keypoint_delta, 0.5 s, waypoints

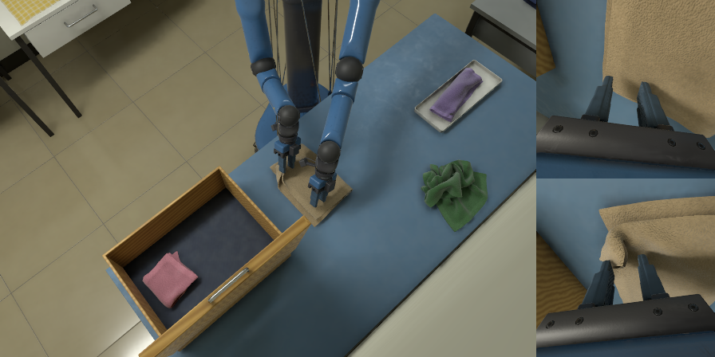R -36 1547 789, -7 90 -44, 72 35 60, 36. L 77 1548 648, -16 90 -40, 71 38 59, 36. Base. Camera 2425, -6 90 43, 100 7 0

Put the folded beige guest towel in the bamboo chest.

R482492484485487489489499491 L482492489490496485493489488 B500500500
